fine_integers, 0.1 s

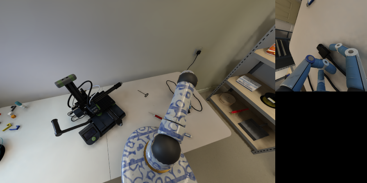R 309 -398 768, -71 -1 -71, 71 1 -71, 48, tips 0 28 102, 30 17 146, -30 17 146. Base. Camera 13 130 1529, 61 -17 -78, -27 -96 0
30894,-39838,76816,-17496,-17747,7388,4835,0,2836,10250,2971,1669,14621,-2976,1664,14621,0,0,0

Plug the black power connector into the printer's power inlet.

30917,-39843,76834,-17501,-17750,7383,4025,0,2855,10220,2171,1269,14821,-2176,1264,14821,-2,2,0
